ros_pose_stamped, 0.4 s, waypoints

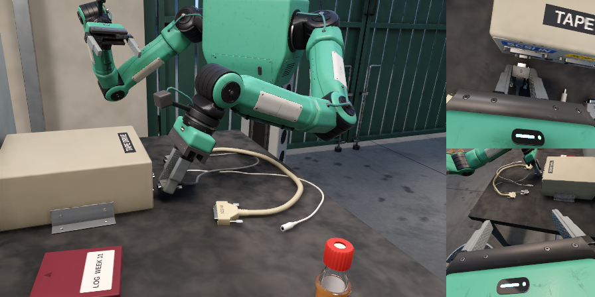R 512 -210 223, 34 82 -46, 93 -35 7, 110. L 807 186 34, 37 -30 -88, -63 -77 0, 31. Camera 1327 588 351, -82 -45 -35, -49 87 4
right_pose: {position: {x: 0.5118, y: -0.2097, z: 0.2225}, orientation: {x: -0.692, y: -0.500, z: -0.444, w: 0.273}}
right_gripper: {position: 0.1100}
left_pose: {position: {x: 0.8070, y: 0.1864, z: 0.0342}, orientation: {x: 0.913, y: -0.325, z: 0.231, w: 0.083}}
left_gripper: {position: 0.0310}

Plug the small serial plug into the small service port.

right_pose: {position: {x: 0.5115, y: -0.2093, z: 0.2227}, orientation: {x: -0.692, y: -0.500, z: -0.444, w: 0.272}}
left_pose: {position: {x: 0.8179, y: 0.1776, z: 0.0352}, orientation: {x: 0.913, y: -0.325, z: 0.232, w: 0.082}}
left_gripper: {position: 0.0000}
